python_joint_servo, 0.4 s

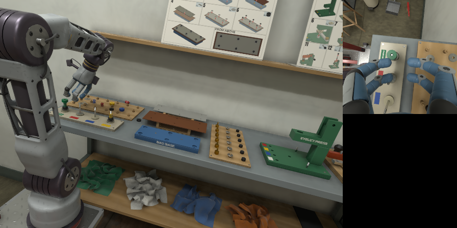R joints -3 -16 117 25 83 -8, 567 122 64, -8 42 -91, 99 14 -2, 29, tips 18 -23 131, 18 22 130, -18 22 130, -18 -23 130. Torso joints 52. Base. Camera -173 -417 379, 92 14 -36, 21 -97 15
arm.servo_j([-0.059, -0.286, 2.042, 0.436, 1.457, -0.139])
arm.gripper.move(0.029)
arm.move_thumb(0.018, -0.023, 0.131)
arm.move_index(0.018, 0.022, 0.130)
arm.move_middle(-0.018, 0.022, 0.130)
arm.move_ring(-0.018, -0.023, 0.130)
torso.move(0.052)
base.move(0.000, 0.000, 0.000)

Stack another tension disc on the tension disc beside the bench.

arm.servo_j([-0.128, -0.012, 1.880, 0.519, 1.423, -0.344])
arm.move_thumb(0.018, -0.022, 0.130)
arm.move_index(0.018, 0.023, 0.130)
arm.move_middle(-0.018, 0.023, 0.131)
